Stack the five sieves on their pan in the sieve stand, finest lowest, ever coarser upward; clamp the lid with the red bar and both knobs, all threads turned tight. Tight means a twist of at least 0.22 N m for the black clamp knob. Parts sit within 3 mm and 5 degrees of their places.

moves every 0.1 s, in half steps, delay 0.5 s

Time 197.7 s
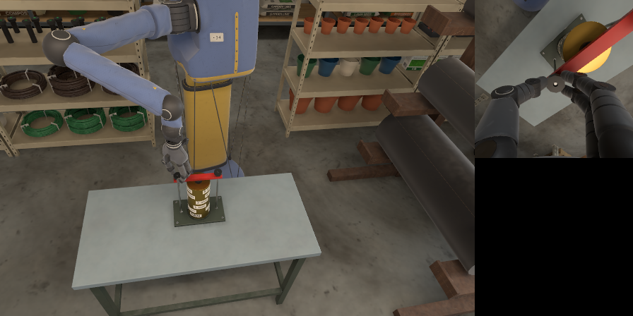C546 R455756470500600500577500436022t500478676i515521677m485524678e360638508

hold
R501494502500524500500e500500500
R503494501498544501500e504488499
R503494501498552501500e506476500
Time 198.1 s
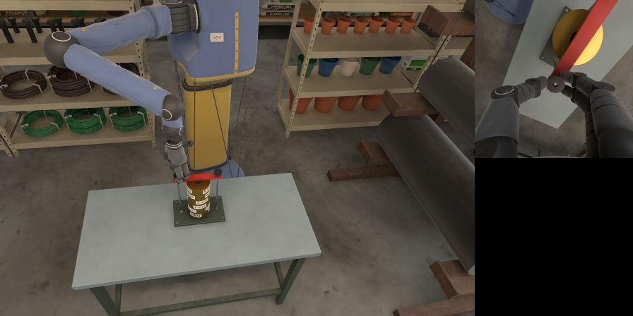C546 R455756470500600500561500420022t500478676i515520677m485524678e360639508

R501494502500550500500t500524490i500486495m500479492
R501494502500532500500
R498494501
hold
hold
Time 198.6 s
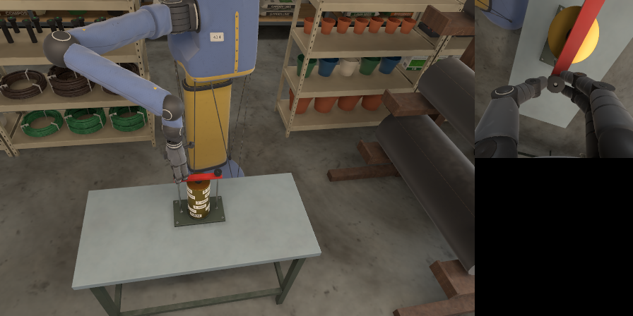C546 R456756470500600500543500410022t500478676i515520677m485524678e361636507

R498492501t500512496i500493498m500489497
Rt500499500i500499500m500499500
R498490501t500499500i500501500m500501500
R499486503t500498500i500503500m500503500
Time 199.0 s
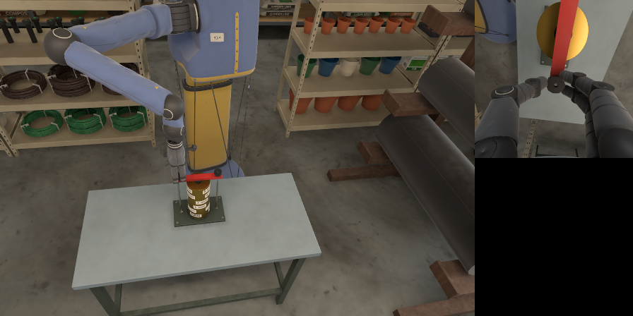C546 R456756470500600500527500404022t500478676i515519677m485525678e361636508

R498474505t500498499i500503499m500504499
R498458512t500492499i500508499m500508499
R497440529t500484500i500519500m500515500e481478516
R493428548t500478500i500524500m500520500e475472523
R489428569i500518500m500514500e466480529
R487436585i500509500e461488533
